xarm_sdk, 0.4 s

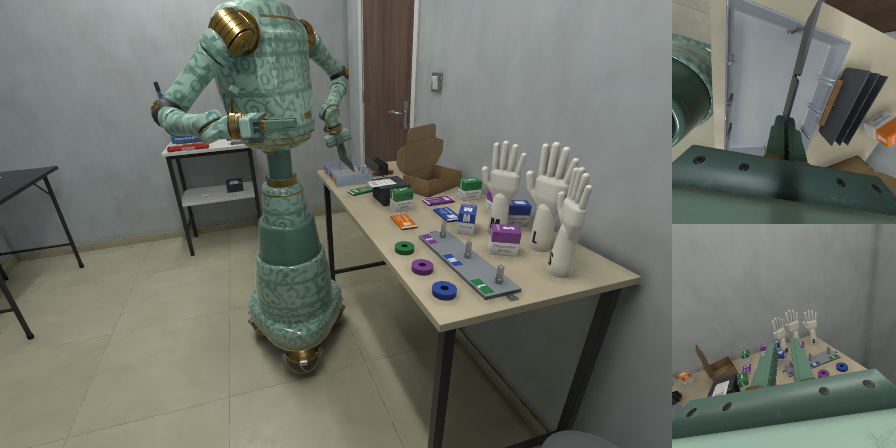R 286 -416 377, 94 33 1, 33 -94 1, 20. L 180 286 99, 24 16 -96, 79 55 29, 2. Base. Camera 718 -1253 525, -33 84 -43, 94 34 -5
right.set_servo_cartesian([285.6, -415.8, 377.3, 56.5, -89.2, 142.8])
right.set_gripper_position(152)
left.set_servo_cartesian([180.3, 285.5, 99.3, 163.3, 0.6, 124.7])
left.set_gripper_position(18)
base.move(0.0, 0.0, 0.0)

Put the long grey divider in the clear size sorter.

left.set_servo_cartesian([181.0, 284.1, 86.9, 163.3, 0.6, 124.7])
left.set_gripper_position(0)
